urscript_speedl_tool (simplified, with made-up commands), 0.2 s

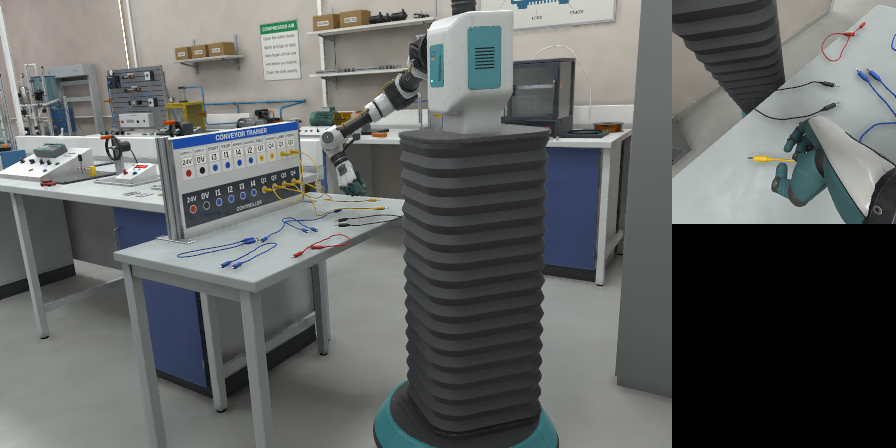R 86 407 2054, 60 77 22, -12 36 -92, 8, tips 17 30 106, 18 64 108, 6 43 74, -10 40 66, -22 39 59. Base. Camera 1256, -1 25 97, 100 6 0

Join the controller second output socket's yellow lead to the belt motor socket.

speedl(in_tool([0.020, 0.000, 0.020, -0.49, -0.22, -0.48]), a=5)
rq_move(233)
set_thumb([0.000, 0.000, 0.000])
set_index([0.000, 0.000, 0.000])
set_middle([0.000, 0.000, 0.000])
set_ring([0.000, 0.000, 0.000])
set_little([0.000, 0.000, 0.000])
set_base([0.000, 0.000, 0.00])
